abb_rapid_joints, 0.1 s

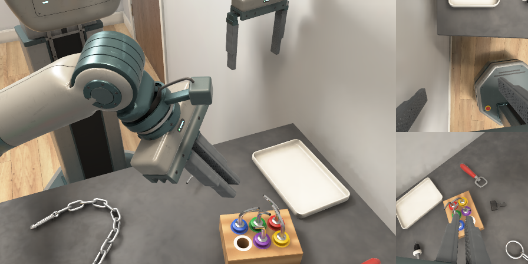R joints 66 15 -47 82 -112 87 19, 741 16 213, 22 52 -83, 58 -75 -32, 11. L joints 129 -19 138 141 -92 -42 -105, 386 351 161, 0 0 -100, 0 -100 0, 128. Torso joints 716. Camera 1061 -233 663, -65 40 -65, 53 85 -1
T_ROB_R: MoveAbsJ [66.0,15.1,-46.8,82.3,-112.5,86.6,19.1], vmax, fine, tool0;
T_ROB_R: g_MoveTo 10.7;
T_ROB_L: MoveAbsJ [128.9,-18.5,138.5,140.6,-92.3,-41.7,-104.9], vmax, fine, tool0;
T_ROB_L: g_MoveTo 128.0;
Set_torso [716.1];

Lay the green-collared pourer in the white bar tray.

T_ROB_R: MoveAbsJ [67.1,10.0,-47.2,73.5,-113.4,86.8,26.8], vmax, fine, tool0;
T_ROB_L: MoveAbsJ [128.9,-18.5,138.4,140.6,-92.3,-41.7,-104.9], vmax, fine, tool0;
